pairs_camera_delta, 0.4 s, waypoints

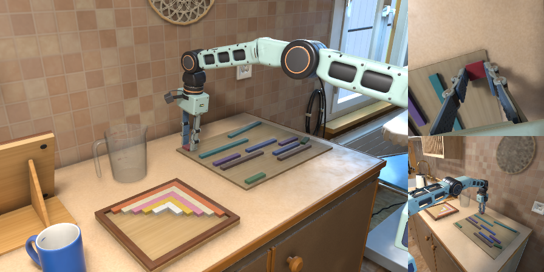R -49 20 1185, -8 88 46, -62 -41 67, 35. Base. Camera 513, -1 -92 -39

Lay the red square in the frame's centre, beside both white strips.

position x=+0 y=-17 z=-10 rotation rx=-0.7 ry=+0.1 rz=+0.0 grip=-4 | base forward=+0 left=+0 turn_left=+0.0
